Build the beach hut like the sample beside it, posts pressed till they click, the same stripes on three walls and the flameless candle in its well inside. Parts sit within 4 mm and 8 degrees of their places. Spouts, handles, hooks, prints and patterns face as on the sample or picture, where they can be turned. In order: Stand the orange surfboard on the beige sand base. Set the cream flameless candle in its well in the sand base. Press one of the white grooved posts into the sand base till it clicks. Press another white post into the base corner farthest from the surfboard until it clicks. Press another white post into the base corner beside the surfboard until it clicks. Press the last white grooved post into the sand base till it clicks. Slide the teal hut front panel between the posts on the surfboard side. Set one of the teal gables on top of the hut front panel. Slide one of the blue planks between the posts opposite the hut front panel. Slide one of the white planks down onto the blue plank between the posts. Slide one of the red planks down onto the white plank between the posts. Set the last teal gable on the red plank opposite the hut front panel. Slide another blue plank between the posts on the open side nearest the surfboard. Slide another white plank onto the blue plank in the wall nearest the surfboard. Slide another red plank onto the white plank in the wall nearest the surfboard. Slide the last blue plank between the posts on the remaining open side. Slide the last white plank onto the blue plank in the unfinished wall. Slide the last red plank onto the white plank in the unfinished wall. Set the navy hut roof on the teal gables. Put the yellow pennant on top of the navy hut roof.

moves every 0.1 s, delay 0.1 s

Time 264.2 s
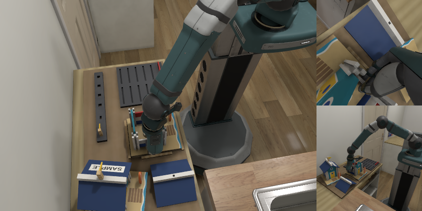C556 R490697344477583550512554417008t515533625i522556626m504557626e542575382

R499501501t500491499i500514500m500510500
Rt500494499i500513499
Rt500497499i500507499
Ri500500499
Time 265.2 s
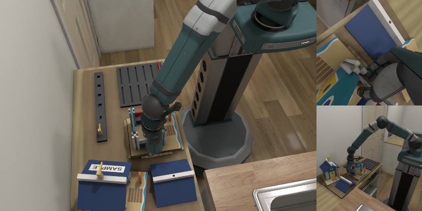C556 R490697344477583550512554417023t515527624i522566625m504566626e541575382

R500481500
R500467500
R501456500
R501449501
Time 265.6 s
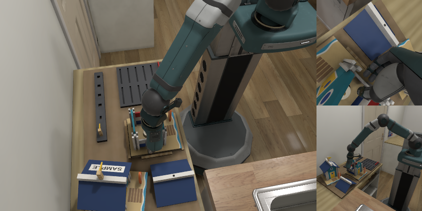C556 R490687344477583550512554416023t515528624i522566625m504565626e545567385

R500446502500501500500
R500449510499504500500
R501456521498508501500t500505500i500496500m500496500
R502473533497513502500
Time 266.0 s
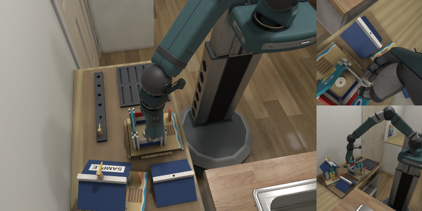C556 R490666346478584550508553415023t515528624i522566625m504565626e552554393

R503491540496517502500i500496500
R503503543495518502500i499500500
R503509543495518503500
R503510543495518503500i500499500
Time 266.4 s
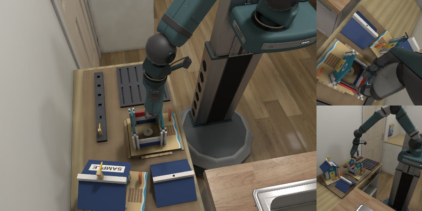C556 R492662363487586549486547413015t515532625i521562625m504562626e555545403

R503510543495518503500
R503510542495518503500
R503510541495518503500
R502510541495518503500
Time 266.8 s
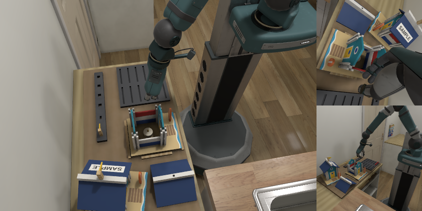C556 R494667380495590544461539417014t515532625i521561625m504562626e556541411

R502510541495518503500
R502511541495518503500
R503513540495518503500
R503516539495518503500
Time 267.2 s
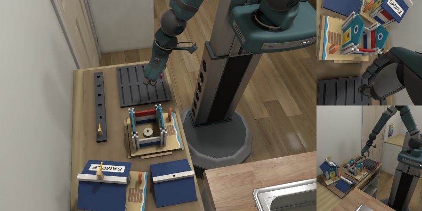C556 R496672397502593538438531428014t515532625i521561625m504562626e556540418

R503519539495518503500
R502523539496518504500
R502526538496517504500
R503529538496517504500
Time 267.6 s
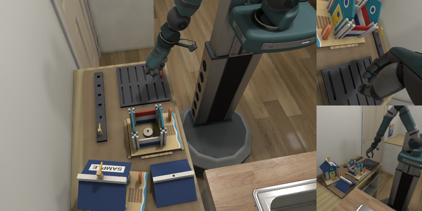C556 R497680412506595529419522446014t515532625i521561625m504562626e549543424

R503530537496517504500
R504530537496517504500
R503529536496517504500
R503527533496516504500
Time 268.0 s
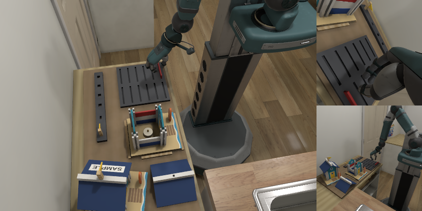C556 R499693427508597521407515467014t515532625i521561625m504562626e538552431

R503524528497514504500
R503517521498510503500
R502511514499506502500
R501505508
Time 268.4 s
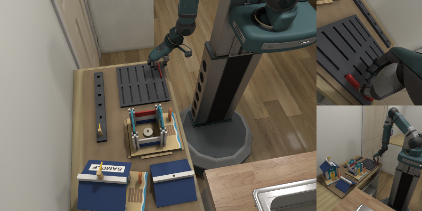C556 R500702437506599515402509484014t515532625i521561625m504562626e532560437

R500502503500501500500
R500500501
hold
R500500500
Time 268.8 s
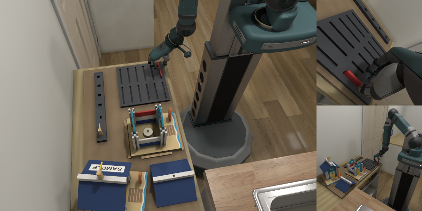C556 R500703438506599515401508485014t515532625i521561625m504562626e531560437

R500505500
R500510500
R500512500500500499500
R500510500
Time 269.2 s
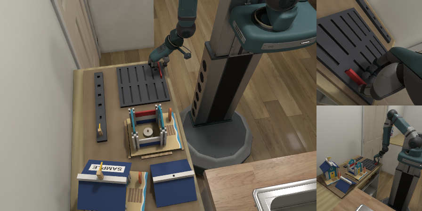C556 R500706438507599515402509485014t515532625i521561625m504562626e529563438

R500506500
R500502500
hold
Rt500505500i500496500m500494500
hold
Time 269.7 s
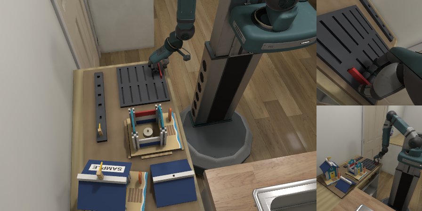C556 R500708438507599515402509485014t515532625i521561625m504561626e528565438

Rt500505500i500495500m500494500
Rt500505500i500495500m500494500
Rt500503500i500495500m500499499
Rt500500499i500495500
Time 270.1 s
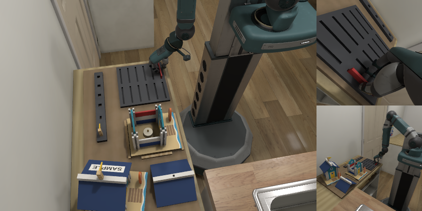C556 R500708438507599515402509485003t515537625i521556626m503555626e528565438

Rt500504498i500499499m501497498
Rt500505498
hold
hold
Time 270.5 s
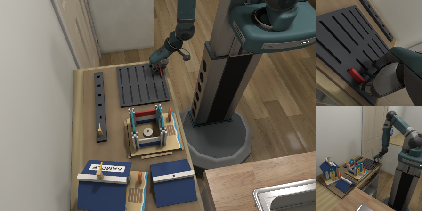C556 R500708438507599515402509485003t515537624i522555625m504555625e528565438

R500493500
R500485499
R500479493501496499500
R499477485502492498500
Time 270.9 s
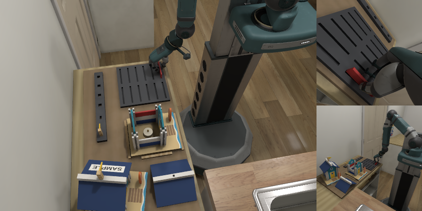C556 R500704438507599515402510485003t515537624i522556625m504554625e532560437

R497478474503487497500
R497480467504484496500
R497481464504482496500
R497482462504482496500
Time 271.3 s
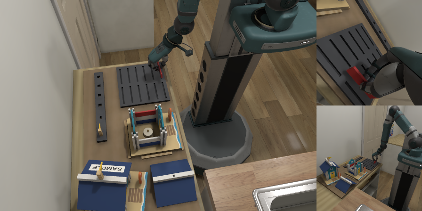C556 R499695427508597522407515466003t515538624i522556625m504554625e539551429

R497482461504482496500
R497482461504482496500
R497482461504482496500
R498483461504482496500
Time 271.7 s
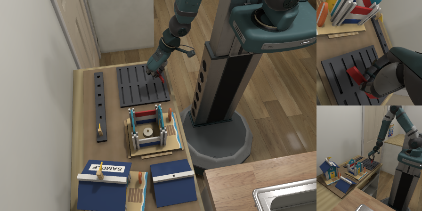C556 R497687412506595530420523444003t515538624i522556625m504554625e546547421

R498482460504482496500
R498482460505482496500
R498482460505483497500
R498482459504483497500
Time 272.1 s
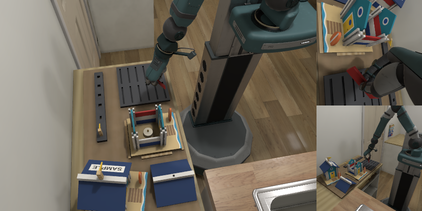C556 R496679396503592538439532427003t515538624i522556625m504554625e551544414

R498481458505482497500
R498480458505482497500
R498480458505482497500
R498480457505483497500
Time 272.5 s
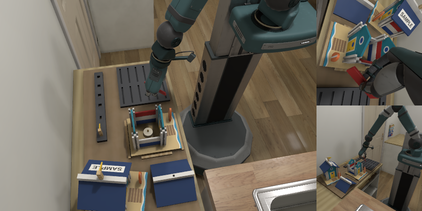C556 R494671379496589545462540417003t515538624i522556625m504554625e554544408

R498480457505483497500
R498480456505482497500
R498480456505482497500
R498481455505483497500
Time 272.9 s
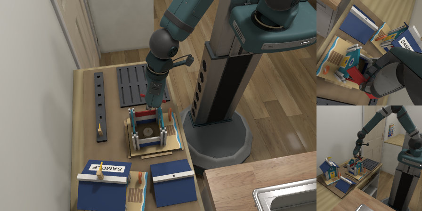C556 R493662361487586549487547413003t515538624i522556625m504554625e555547400

R498488456505483497500
R498499458505484497500
R498518469503488498500
R498534482502493499500
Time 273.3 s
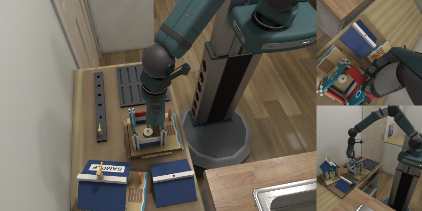C556 R491659343479583551510554416003t515538624i522556625m504554625e552556390

R499538493
R500534498
R501525500
R501516500
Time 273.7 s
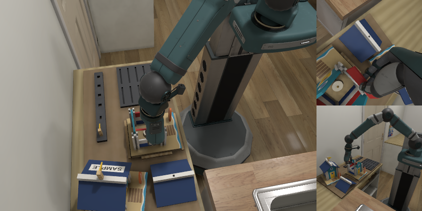C556 R491674340478583551514555417003t515538624i522556625m504554625e548563385

R500508500
hold
hold
hold
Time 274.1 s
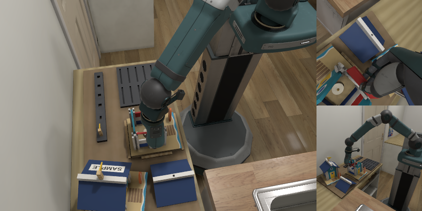C556 R491677340478583551514554417003t515538624i522556625m504554625e547565385

R501501500501497500500
R500503500502495499500
R500503499502494499500
R499503499502494499500
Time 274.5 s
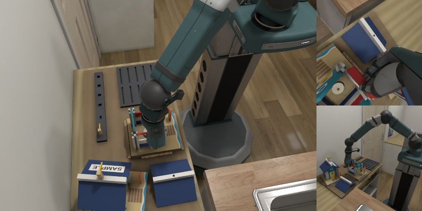C556 R491678340475582551519556419003t515538624i522556625m504554625e547566384

R500504501
R500506503
R500505503
R499504503
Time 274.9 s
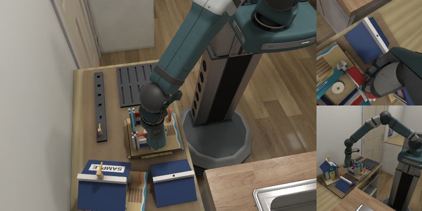C556 R491680341474582551522557420003t515538624i522556625m504554625e546567384

R498502502
R498501501
R499501500
R500502501
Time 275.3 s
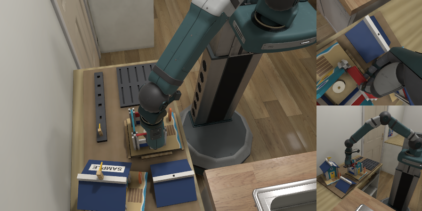C556 R490681341474582551522557420002t515538624i522556625m504554625e546567384

R500502502
R500501503500501500500
R500500503
R500500504
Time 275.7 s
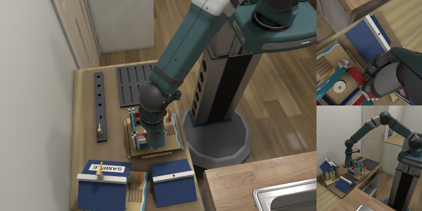C556 R490681342475582551521557420002t515538624i522556625m504554625e546567384

R500501502
hold
hold
R500501500
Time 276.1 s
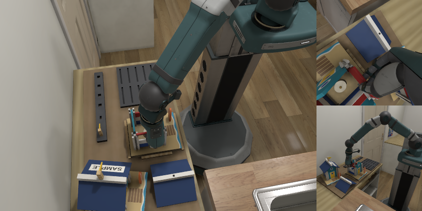C556 R490681342475582552521557420003t515537624i522556625m504554625e545567384

hold
hold
R500501502t501504500
R500501503t501503500m500499500
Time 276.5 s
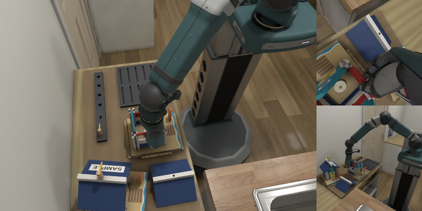C556 R490681342475582551521557420003t515537625i522556625m504554625e545567384

R500502504
R499502504500501500500t500504499
R499501504
hold
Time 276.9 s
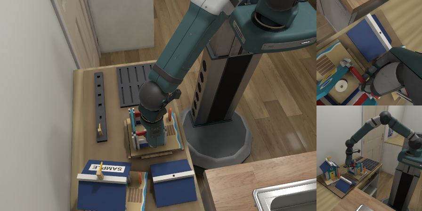C556 R490681343475582552520556420004t516536625i522556625m504555626e545567385

R500501503
hold
Rt499504499
hold
hold
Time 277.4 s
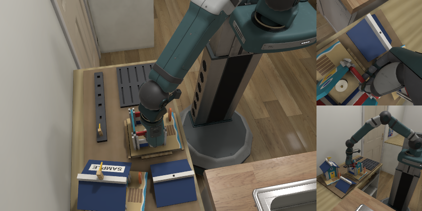C556 R490681343475582551520556420005t516536625i522556625m504555626e545566385

R500501503
R500502504
R499504504
R499506503
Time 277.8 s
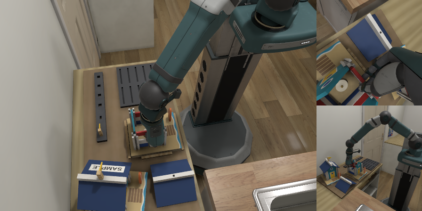C556 R490682344475582551520556420005t516535626i522556625m504555626e545567385

R500510503
R500513502
R500514502
R500514502
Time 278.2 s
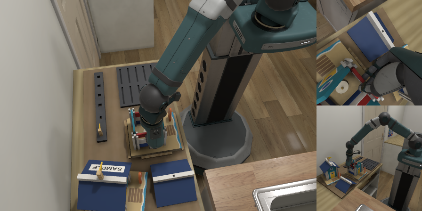C556 R490686343475582551520556420005t515535626i522556625m504555626e544569384

R500512502
R500510501t500504499i500499500
R500507501t500501500m500499500
Rt500499500i500501500m500501500
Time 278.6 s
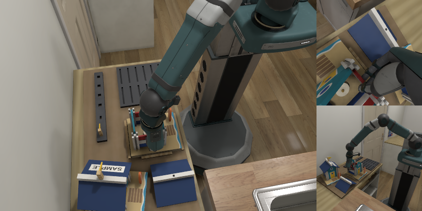C556 R490690343475582552520556420006t515534626i522556625m504555626e543572383

Rt500497500i500504500m500504500
Rt500495500i500506500m500506500
Rt500491499i500512500m500511500
Rt500494499i500511500m500508500
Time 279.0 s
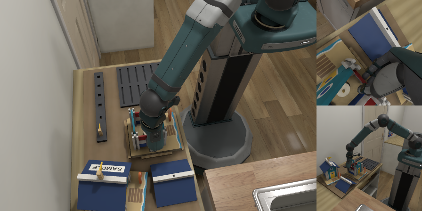C556 R490690344475582552520557420017t516530626i522562625m504561625e543572383

Rt500497499i500504500
Rt500501499
hold
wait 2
R501492499499500501500
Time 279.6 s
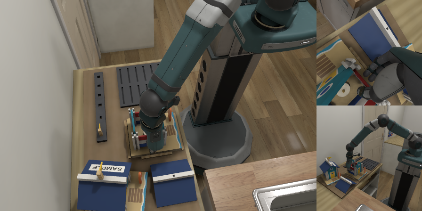C556 R490690344475582552520557420023t516528624i522566625m504566626e543572383

R502482498
R504469495498500502500
R507460492496500503500t499497500i500503500m500503500
R512461485493500506500
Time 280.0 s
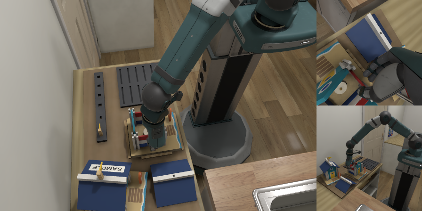C556 R491678341472583549518554418024t515527624i522567625m504566626e548563386

R516471478490499509500
R519490473487499510500t500499500
R521507471486499510500
R522518469485499510500
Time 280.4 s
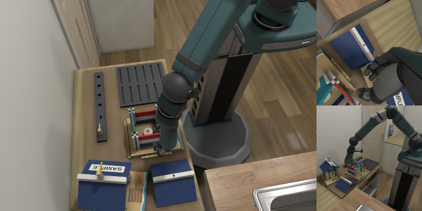C556 R499673330460585534512542410029t515525624i522569625m504569626e556555386

R523523469484499510500
R523526470483499509500
R522528471483499508500
R519528475486499506500
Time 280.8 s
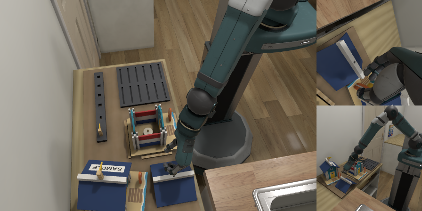C556 R507683317448585513509521403029t515525624i522569625m504569626e559559379

R515527481489499504500
R509522489493499503500
R505516495
R502508498499500500500
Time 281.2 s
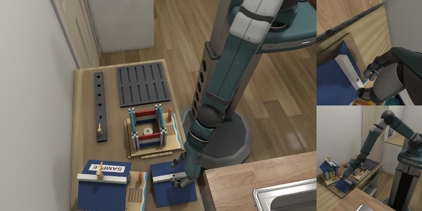C556 R511692311444583503510511401029t515525624i522569625m504569626e558567374

hold
hold
hold
R500504500
R500509500
